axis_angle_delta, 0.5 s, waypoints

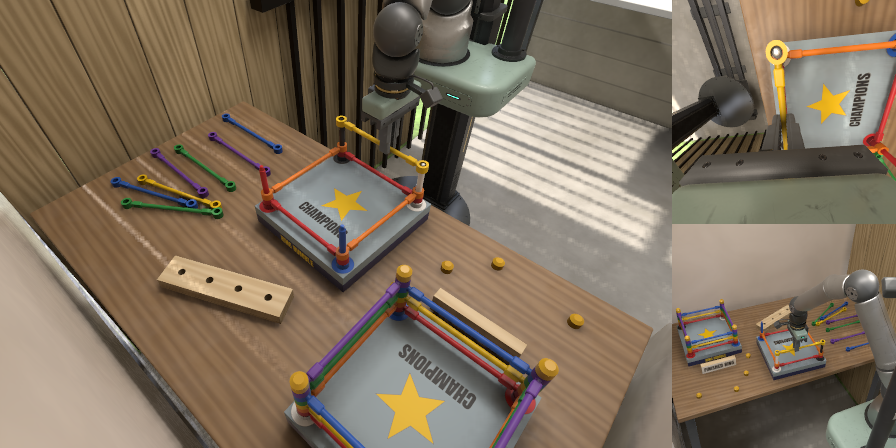R 484 160 156, -1 0 -100, 100 -6 -1, 8. Base. Camera 1035 531 654, -49 -46 -74, -67 74 -2

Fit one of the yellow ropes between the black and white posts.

position: 0.0 0.0 -4.8; rotation: 0.47 -0.64 -0.61 0.1; gripper: 0.0
base: 0.0 0.1 0.0
